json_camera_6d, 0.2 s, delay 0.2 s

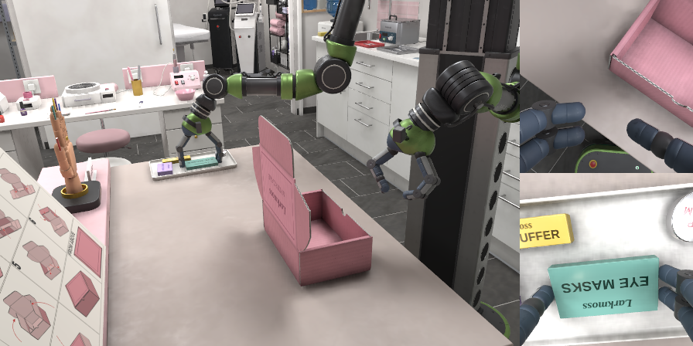R -186 -41 1416, 6 92 39, 96 -16 25, 98, tips 0 -59 146, 12 56 146, -12 57 147. L 265 46 879, -24 97 7, -73 -23 64, 34, tips 0 26 129, 12 -26 130, -12 -25 131. Base. Camera 527, -5 -92 -39
{"right": {"position": [-0.186, -0.041, 1.416], "rotation": [-0.289, -0.361, 0.886, 0.956, -0.163, 0.246], "gripper": 0.098, "thumb": [0.000, -0.059, 0.146], "index": [0.012, 0.056, 0.146], "middle": [-0.012, 0.057, 0.147]}, "left": {"position": [0.265, 0.046, 0.879], "rotation": [-0.638, -0.102, -0.763, -0.732, -0.227, 0.643], "gripper": 0.034, "thumb": [0.000, 0.026, 0.129], "index": [0.012, -0.026, 0.130], "middle": [-0.012, -0.025, 0.131]}, "base": [0.000, 0.000, 0.000]}

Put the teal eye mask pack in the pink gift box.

{"right": {"position": [-0.186, -0.041, 1.416], "rotation": [-0.290, -0.361, 0.886, 0.956, -0.163, 0.246], "gripper": 0.081, "thumb": [0.000, -0.048, 0.147], "index": [0.012, 0.048, 0.147], "middle": [-0.012, 0.050, 0.148]}, "left": {"position": [0.265, 0.046, 0.879], "rotation": [-0.638, -0.101, -0.763, -0.732, -0.228, 0.642], "gripper": 0.034, "thumb": [0.000, 0.025, 0.129], "index": [0.012, -0.026, 0.130], "middle": [-0.012, -0.026, 0.130]}, "base": [0.000, 0.000, 0.000]}
